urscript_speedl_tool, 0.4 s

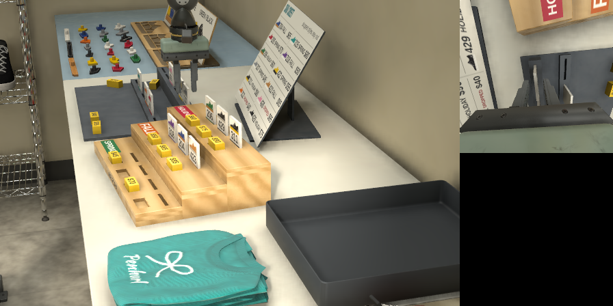R -119 511 1822, 0 100 -1, -97 -1 -22, 27. Base. Camera 612, -1 35 94, 100 2 0

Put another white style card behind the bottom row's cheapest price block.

speedl(in_tool([0.000, 0.000, 0.011, 0.00, 0.00, 0.00]), a=5)
rq_move(192)
set_base([0.000, 0.000, 0.000])
